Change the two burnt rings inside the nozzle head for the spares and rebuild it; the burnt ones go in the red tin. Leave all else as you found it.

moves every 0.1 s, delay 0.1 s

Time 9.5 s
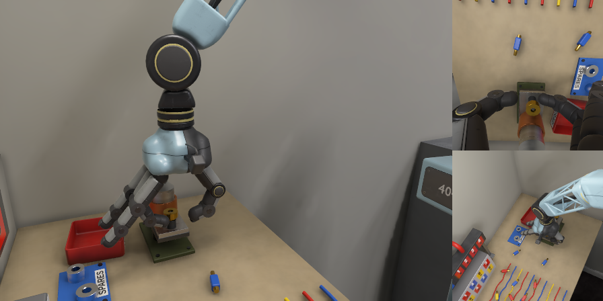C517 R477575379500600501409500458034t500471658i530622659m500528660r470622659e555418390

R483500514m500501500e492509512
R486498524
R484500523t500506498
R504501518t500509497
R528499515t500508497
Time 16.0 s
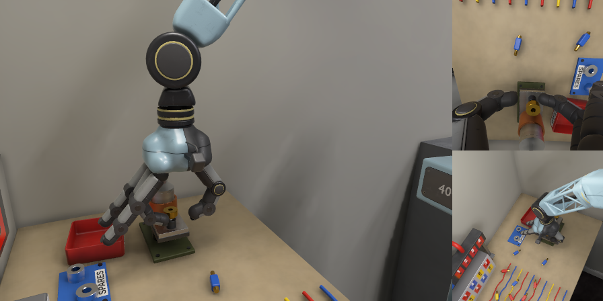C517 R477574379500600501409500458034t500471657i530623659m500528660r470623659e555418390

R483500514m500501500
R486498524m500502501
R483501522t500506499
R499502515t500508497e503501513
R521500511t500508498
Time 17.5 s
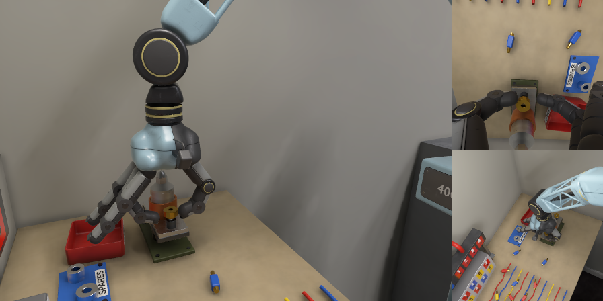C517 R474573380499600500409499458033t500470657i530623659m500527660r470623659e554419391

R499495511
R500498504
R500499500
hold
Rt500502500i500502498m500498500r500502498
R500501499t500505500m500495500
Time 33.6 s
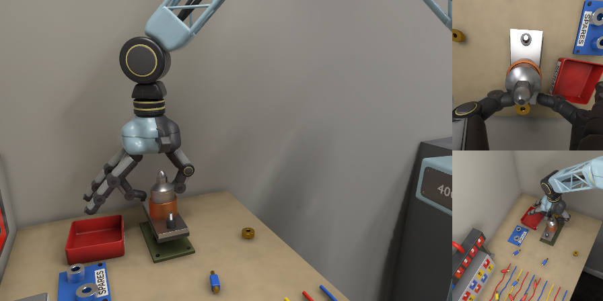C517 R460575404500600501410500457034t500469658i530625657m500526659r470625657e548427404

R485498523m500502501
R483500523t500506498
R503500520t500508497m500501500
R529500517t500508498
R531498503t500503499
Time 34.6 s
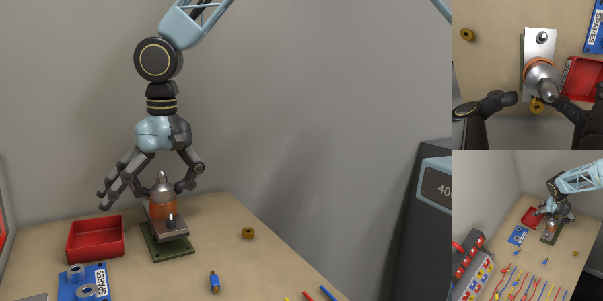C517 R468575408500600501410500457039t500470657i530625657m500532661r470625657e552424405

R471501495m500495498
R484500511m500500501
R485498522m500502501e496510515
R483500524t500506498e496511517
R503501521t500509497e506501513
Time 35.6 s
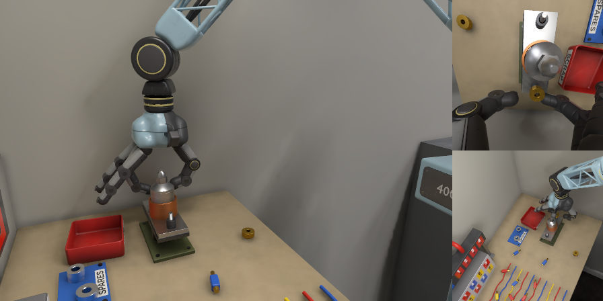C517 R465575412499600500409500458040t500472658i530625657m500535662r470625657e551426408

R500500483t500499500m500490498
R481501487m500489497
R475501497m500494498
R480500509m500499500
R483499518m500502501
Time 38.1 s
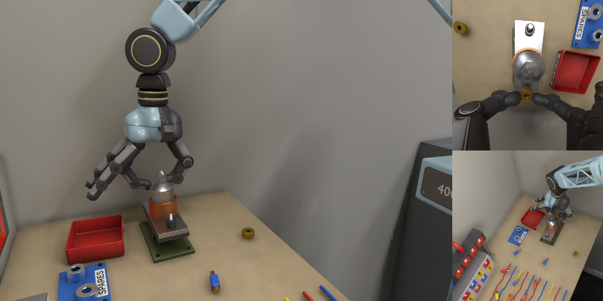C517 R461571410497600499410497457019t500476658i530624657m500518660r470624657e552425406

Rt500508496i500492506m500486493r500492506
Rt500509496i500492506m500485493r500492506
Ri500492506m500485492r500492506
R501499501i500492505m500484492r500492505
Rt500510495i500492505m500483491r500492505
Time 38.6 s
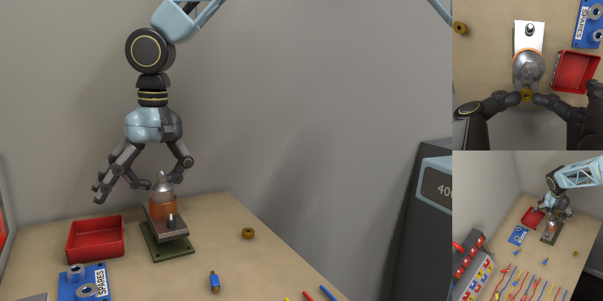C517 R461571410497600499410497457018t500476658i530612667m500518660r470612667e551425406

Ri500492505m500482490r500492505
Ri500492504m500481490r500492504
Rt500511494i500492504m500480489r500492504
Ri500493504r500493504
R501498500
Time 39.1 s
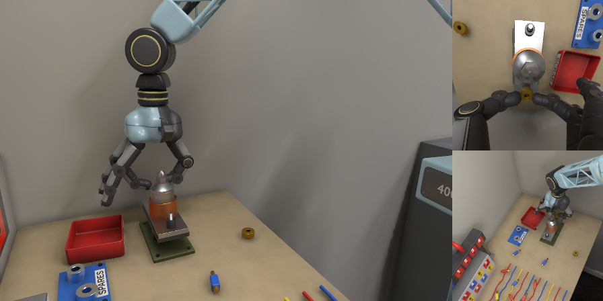C517 R461571410497600499410497457018t500477658i530600673m500518661r470600673e551425406

R501497500i500496502r500496502
R501496500
hold
R501495501
R501493501
R501486500
R503475500500499500500t500513493i500499501m500477486r500499501
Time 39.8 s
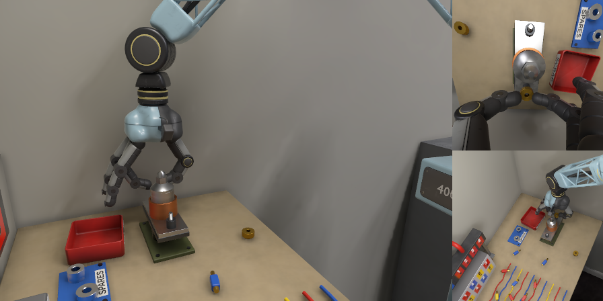C517 R462571410497600499410497457018t500477658i530595676m500518662r470595676e552425406

R513461500500494500500t500510495m500484490
R524456499500488500500t500499503i500529481m500511507r500529481
R529467500500486500500
R518485500500491500500t500498504
Rt500499502i500510492
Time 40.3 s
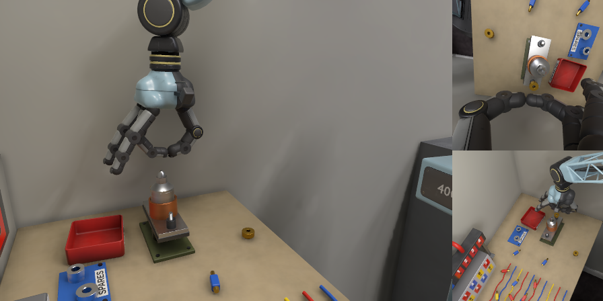C517 R470553410496600499417497445002t500485656i530615665m500510658r470615665e566415404

hold
hold
R497504501500502499500
R491510504500504499500t500496500m500504500
R483520507500507498500t500493500m500508500
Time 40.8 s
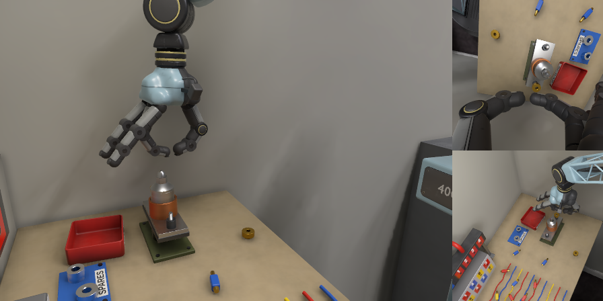C517 R471553410497600499418497443008t500483658i530625656m500514660r470624657e566415404

R478526509501509499500t500490500m500510500
R478531509501509499500t500489501m500510500
R482530507501508499500t500492500m500507500
R490527504
R496524502
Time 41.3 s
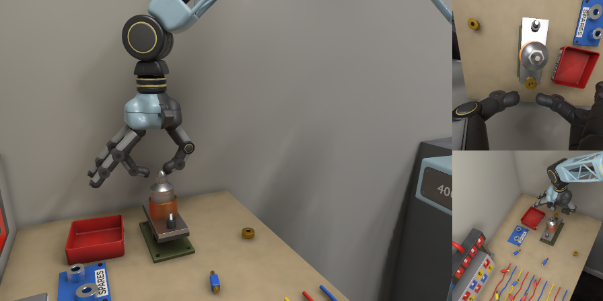C517 R461567414500600500410500456030t500472658i530625657m500526660r470624657e552425407

R500517500
R500510500
hold
hold
hold
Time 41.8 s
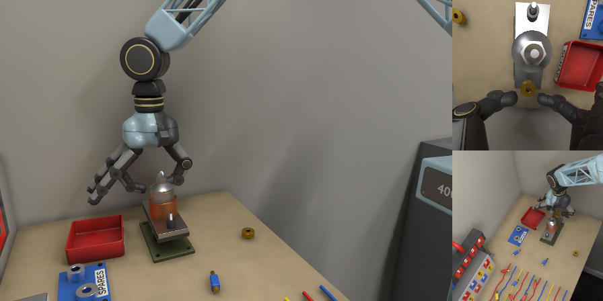C517 R460575414500600500410500457034t500470658i530625657m500527660r470624657e548429408

R500500500
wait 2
R508500505500501500500
R515500508
R515500498
R511500483
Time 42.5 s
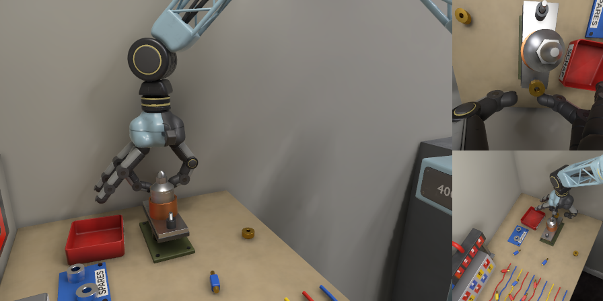C517 R464575416500600500409500458034t500470658i530625657m500527660r470624657e549428408

R511500477
R514501477
R495500481500500500500m500490498
R472500484m500490497
R471501496m500495498
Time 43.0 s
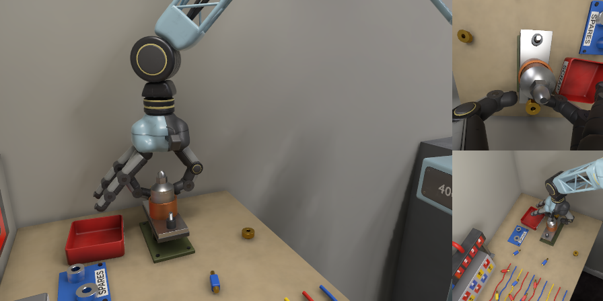C517 R464575406499600500409499458035t500470657i530625657m500528660r470624657e550425404

R484500511m500500499
R486498523m500502501
R483500523t500507498
R504501519t500508498e506501514
R530500517t500507498
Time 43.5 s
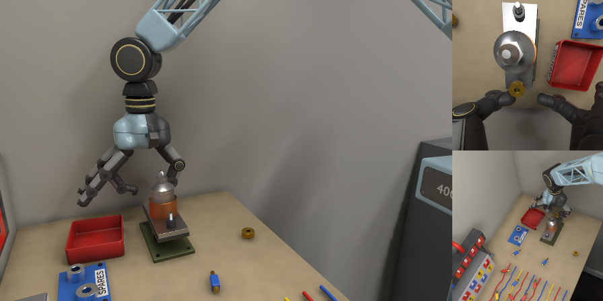C517 R455575413500600500409500458036t500468658i530625657m500527660r470624657e545430406

R532498504t500502500
R517500485t500499500
R511501477
R514501478m500494498
R495500481m500491498
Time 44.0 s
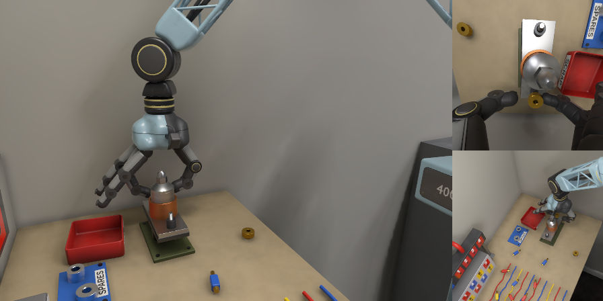C517 R466575409499600500409499458042t500471658i530625657m500535662r470624657e551425406

R471501484m500490497
R470501495m500495498
R484500511m500499500
R486498522m500502501
R484500523t500507498
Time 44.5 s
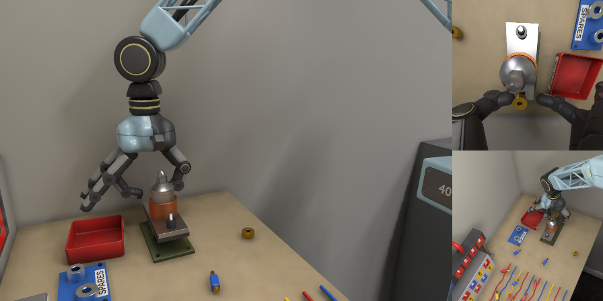C517 R459575408500600500409500458038t500464660i530625657m500526659r470624657e546428404

R504501520t500509498
R529500517t500507498
R531499503t500502500
R518500486t500499500
R512501477
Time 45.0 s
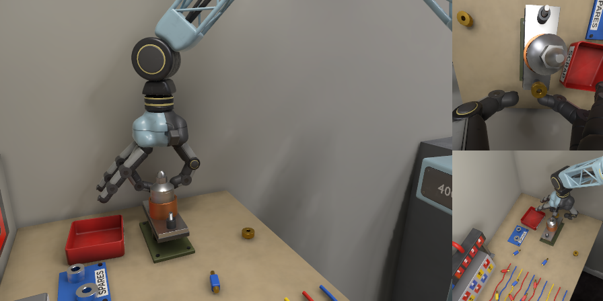C517 R464575415499600500409499458036t500472658i530625657m500531661r470624657e550427408

R515501479m500494498
R500499484m500490497
R479500488m500490497
R474501498m500493498
R481500510m500499500e490512510
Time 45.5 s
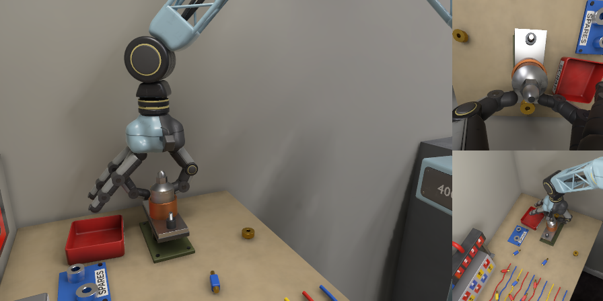C517 R462575406500600500409500458033t500470658i530625657m500526659r470624657e549426403

R484499517m500502501
R482500517
R499501514t500504499
R518499512t500504499
R519494507500500501500t500502500
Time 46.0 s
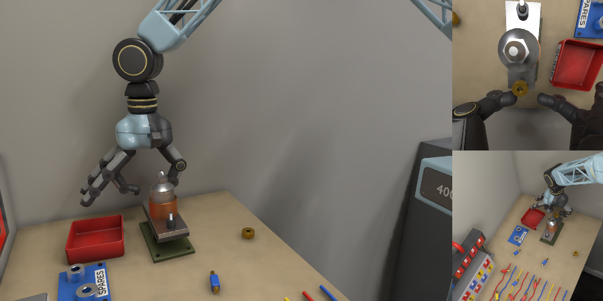C517 R458575414500600500409500458034t500470658i530625657m500527660r470624657e546430408

R508492498499500501500t500501500
R500491488499500501500t500499500
R501491484500500501500
R501494488500500501500
hold
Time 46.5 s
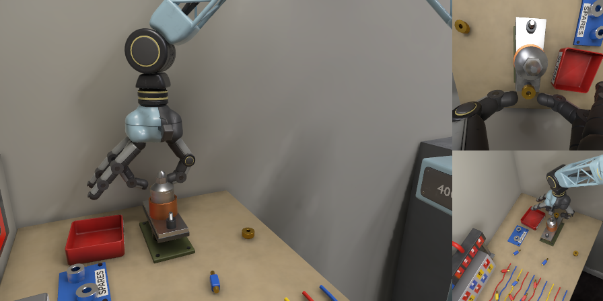C517 R462571410498600499409498458034t500470658i530625657m500527660r470624657e551426407

R500500500
R500500500
hold
hold
R500501501t500504500m500496500
R500502500500499500500t500507500m500493500
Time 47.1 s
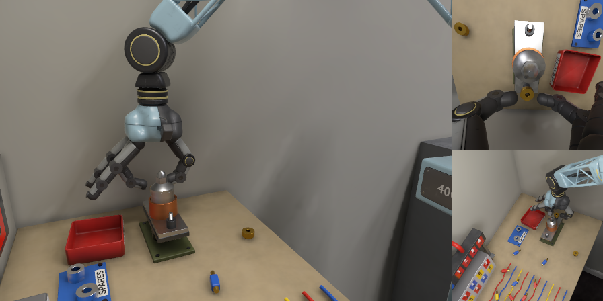C517 R462571410498600499409497458034t500470658i530625657m500527660r470624657e551425406

R500502500t500510500m500490500
R500501500t500507500m500493500
Rt500501499i500498502m500496498r500499502
Rt500500498i500495505m500497497r500496503
Rt500502498i500493506m500495497r500495505
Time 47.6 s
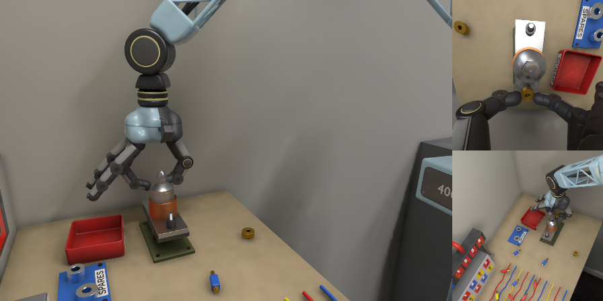C517 R462571410498600499410497457020t500477658i530625657m500520661r470624657e551425406

Ri500495504m500496499r500493505
Rr500495504
Rt500503499i500497502m500495499
Rt500504498i500496503m500494498r500497502
R500500500t500505498i500495504r500496503
R500499500i500495503m500493497r500495503
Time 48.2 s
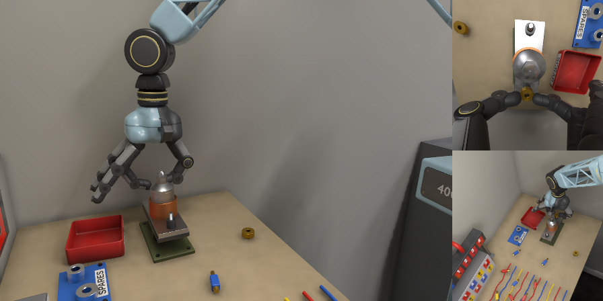C517 R461571410498600499410497457019t500477658i530617663m500519660r470616664e551425406

Rt500506498i500496503m500492497r500496503
Rt500506497i500496503m500491496r500496503
Rt500507497i500497502m500490495r500497502
Ri500496502m500488495r500496502
Rt500508496m500488494r500496502
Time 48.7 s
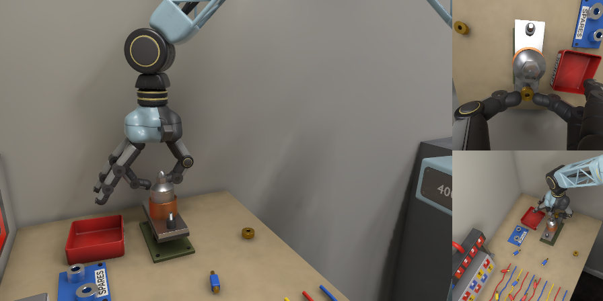C517 R461571410498600499410497457018t500477658i530610669m500519660r470610668e551425406

Ri500497502m500487494r500497502
Rt500509496i500497502m500486493r500497502
Ri500496502m500485493r500497502
Rt500510495i500496502m500485492r500496502
Rt500511495i500496502m500484492r500496502
hold
Rt500512494i500496502m500483491r500497502
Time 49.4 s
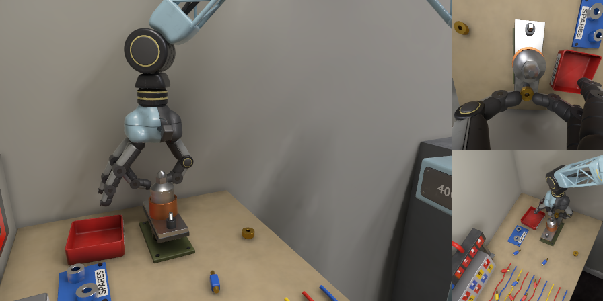C517 R461571410498600499410497457018t500477658i530602672m500519660r470602672e551425406

R500499500i500496502m500482490r500496502
R500498500
R500497500t500513493i500496502m500480489r500496502
hold
R500498500i500497502r500497502
R500497500
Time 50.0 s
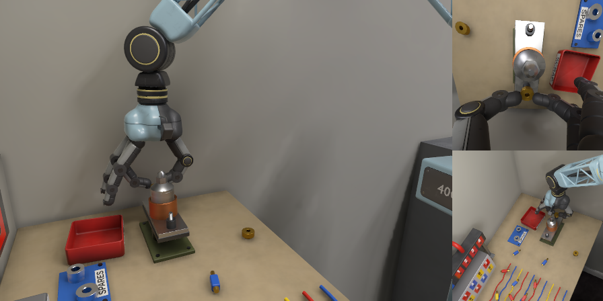C517 R461570410498600499410497457018t500478658i530597675m500519661r470597675e552425406

R500491500
R502483500
R508469499500496500500
R517460499500491500500
R530462499500485500500
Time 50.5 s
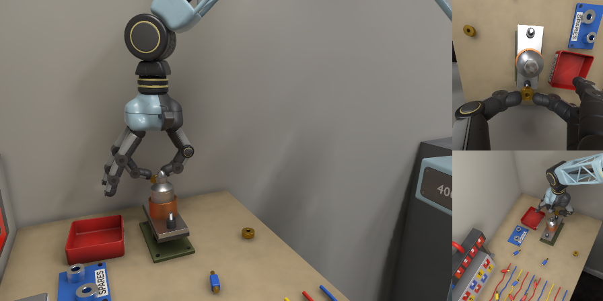C517 R463563410498600499411498455018t500478659i530595676m500519661r470595676e556421405

R543472500500479500500
R550483500500474500500
R553491499500473499500
R552502499500473499500
R549514500500474499500e527491503
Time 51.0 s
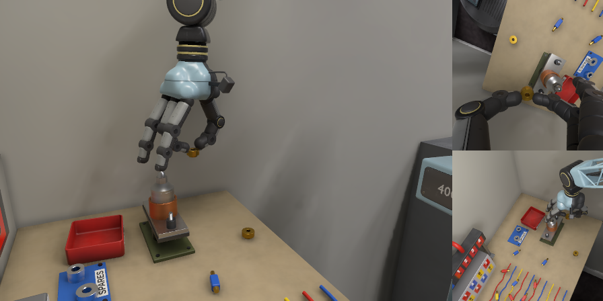C517 R484550410498600498434497425018t500478659i530595676m500519661r470595676e578409402

R542532501500479499500
R531548501500485499500
R519556500500490499500
R511555500500494500500
R506548500500497500500
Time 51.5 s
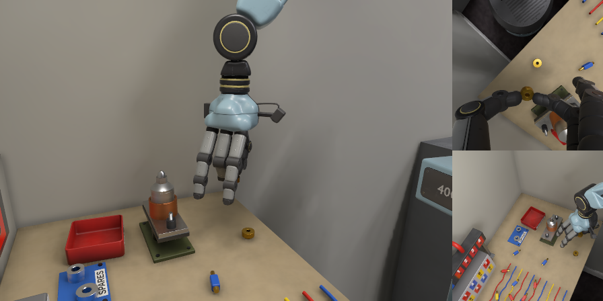C517 R503568410499600498464497407018t500478659i530595676m500519661r470595676e580410408

R503541500
R500531500
R500523500t500510495i500499500m500485492r500499500
R500515500t500503499i500499500m500495498r500499500
R500509500t500499500i500501500m500501500r500501500
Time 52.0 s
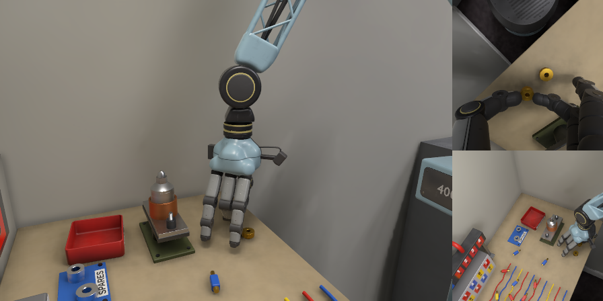C517 R505588410499600497466497406018t500478659i530595676m500519661r470595676e566419414

Ri500501500r500501500
R500500500t500498500
Rm500502500
Rt500496500m500504500
Rm500504500
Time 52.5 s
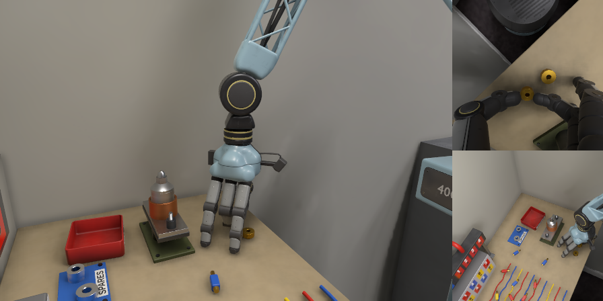C517 R505590410499600497466497406021t500476659i530596676m500520661r470596676e564420414

hold
Ri500499500
R500496500
R500489500
R500475499i500509496r500508496
R499460499500501500500t500501500i500519490r500517491
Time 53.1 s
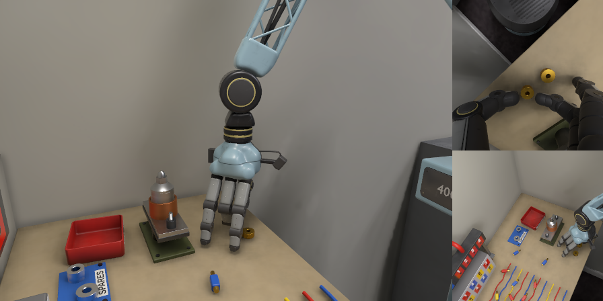C517 R505588410499600498466497406027t500473658i530595676m500524661r470596676e566419414

R497447499500502500500t500498500i500519489m500503500r500521487
R493440497500504500500t500495499i500514491m500506499r500518487
R486440494500509499500t500491499i500507495m500510499r500510492
R477446490500514499500t500491500i500506495r500509493
R466460487500520499500t500494500i500505496
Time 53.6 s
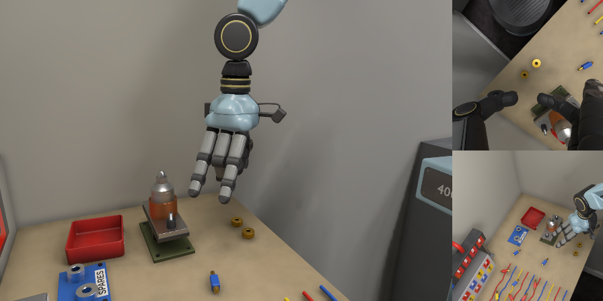C517 R502561409498600498460498409036t500469658i530615665m500529660r470615665e583407404

R457478485500525499500i500507494r500507493
R452494484500528499500i500507494r500504496
R451502483500529499500e462516501
R455509484500527499500
R461517487500523500500
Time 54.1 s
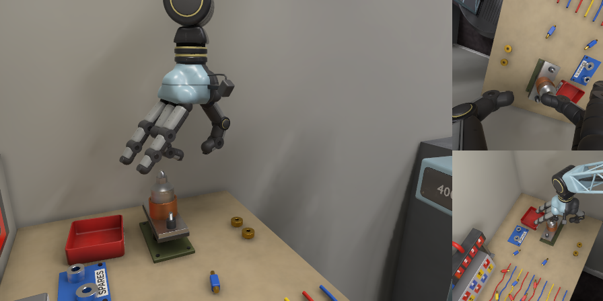C517 R480551401500600500424500435047t500464658i530624658m500534660r470624657e573410399

R472525491500516500500
R485529495500509500500
R495529499
R498526499
R500520500
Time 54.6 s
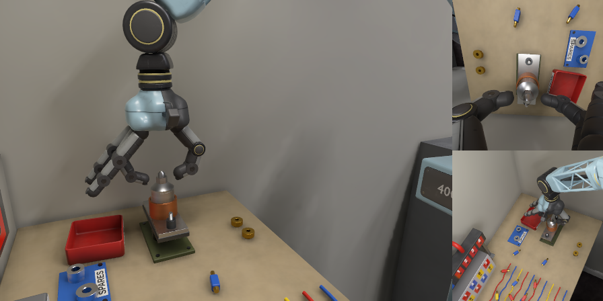C517 R468563397501600500410501457047t500463658i530625657m500534660r470624657e557419399

R501514500501500501500
R501508500t500503500m500497500
Rt500506500m500493500
Rt500510500m500490500
Rt500502500i500499500m500495498r500499501
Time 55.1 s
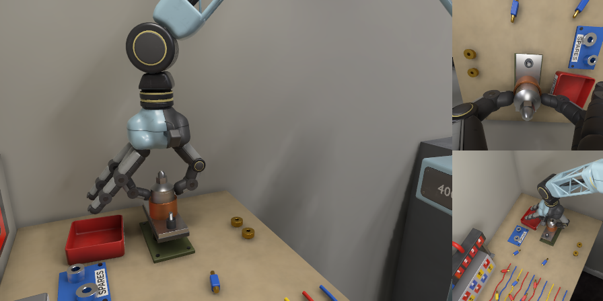C517 R468570396500600500410500457044t500465658i530625657m500532660r470624657e553421399

Rt500510496i500496503m500481491r500495505
Rt500518491i500493506m500468481r500493506
Rt500521489i500492506m500465479r500493506
Rt500524488i500492506m500464479r500492506
R500499500i500492506r500492506
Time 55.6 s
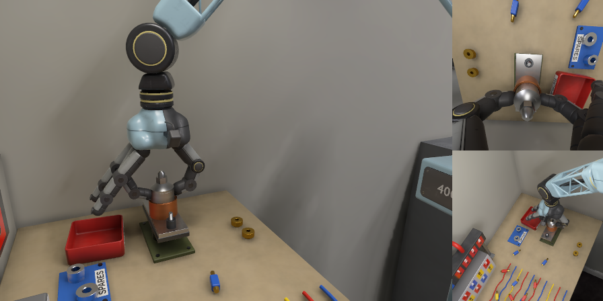C517 R468570397500600500410500457039t500467658i530619662m500529659r470618662e553421399

Rt500521491i500492505m500468483r500492506
Rt500517493i500492505m500473487r500492505
Rt500514495i500492505m500478491r500492505
Rt500511496i500492505m500482493r500492505
Ri500492505r500492505
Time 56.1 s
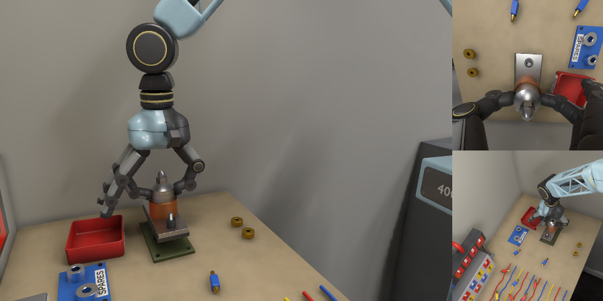C517 R468570397500600500410500457039t500467658i530607670m500530660r470607670e553421399

R500499500i500491504m500481492
Ri500493503r500497501
hold
hold
Ri500498501r500498501
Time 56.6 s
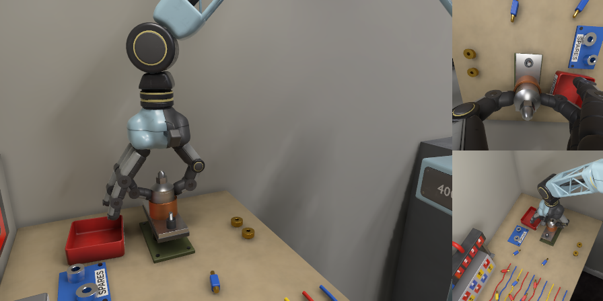C517 R468570397500600500410500457040t500467658i530596676m500530660r470599675e553421399

Ri500499501r500496501
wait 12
Rt500506498m500490497
Rt500499500m500499500
Rm500500501
Rm500500499
Rt500499500m500500499
Ri500502499m500501499r500502499
Rt500503499i500527483m500490497r500527484
Rt500511496i500522487m500479491r500521488
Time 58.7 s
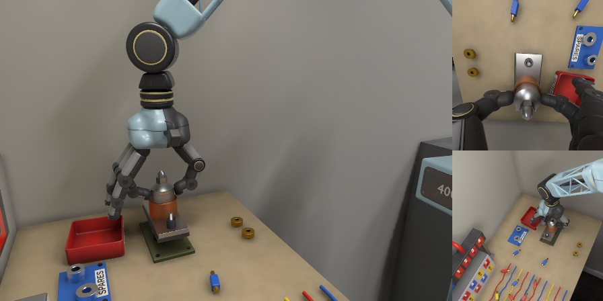C517 R468570397500600500410500457044t500465658i530595676m500532660r470595675e554421399

Rt500518492i500511494m500469484r500510495
Rt500523489i500494504m500464478r500498502
Rt500525488m500462476r500497502
Ri500492505r500499501
Ri500493504r500498502
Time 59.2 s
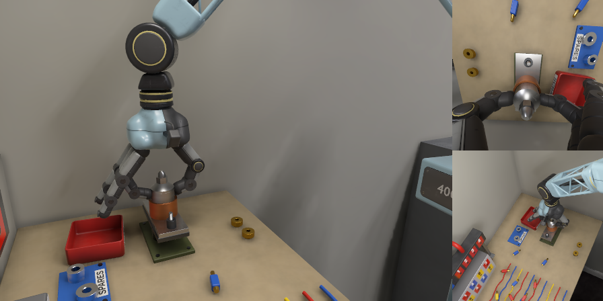C517 R468570397500600500410500457039t500467658i530609669m500528659r470611668e553421399

Rt500521490i500493504m500466480r500495503
Rt500524488i500494503m500462476r500497502
R500497500t500525488i500495503m500461475
R500495500499500500500i500496502
R500491500t500525487i500496501
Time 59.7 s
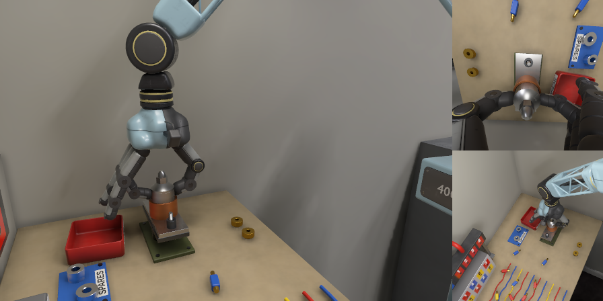C517 R468570397500600500410500457038t500467658i530600674m500528659r470604673e553421399

R500486500i500498500
R500477499i500498501
R501464499
R501458500
R503459501500501500500
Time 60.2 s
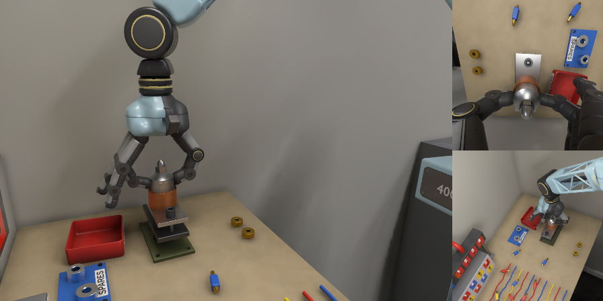C517 R468562396500600500410500457038t500467658i530596676m500528660r470605672e558418399

R506469505500505500500
R511479511500510500500
R518493517500515499500
R524506522500520499500
R527516525500523500500
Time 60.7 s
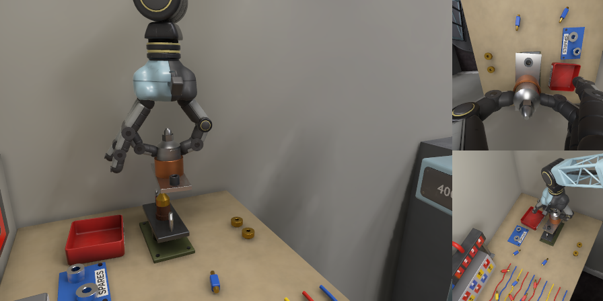C517 R472549401500600500405500469038t500467658i530596676m500528660r470605672e567412396

R529520526500524500500
R528521525500524499500
R527523524500523499500
R524522522500520500500
R521521519500517500500e498504510
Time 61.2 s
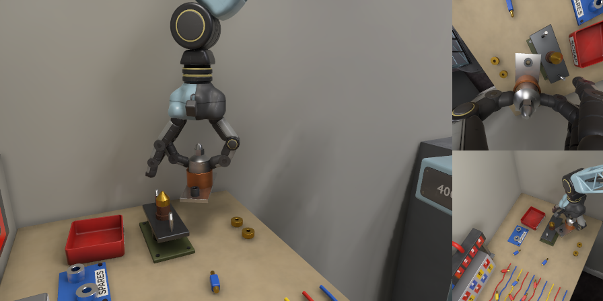C517 R486561414500600500401500512038t500467658i530595676m500528660r470605672e569411397

R515518514500513500500
R510517510500509500500
R507513505500506500500
R504508502
R501502501
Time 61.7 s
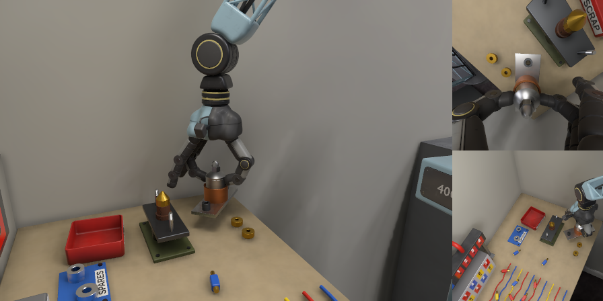C517 R494573421500600499406500534038t500467658i530595676m500528660r470605672e566414402

hold
R501497500
hold
hold
hold
R500500500
